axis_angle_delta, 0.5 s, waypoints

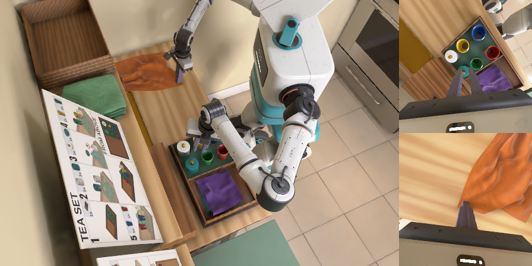R 442 -208 15, 13 6 -99, 45 -89 0, 0. L 374 239 161, 14 -3 -99, -97 17 -14, 20. Base. Camera 437 776 1230, -6 -49 -87, -100 7 3

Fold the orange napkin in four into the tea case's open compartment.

right position: -3.3 3.5 -0.3; rotation: 0.30 0.41 -0.86 1.2
left position: 0.0 0.0 0.0
base: 0.0 0.0 0.0
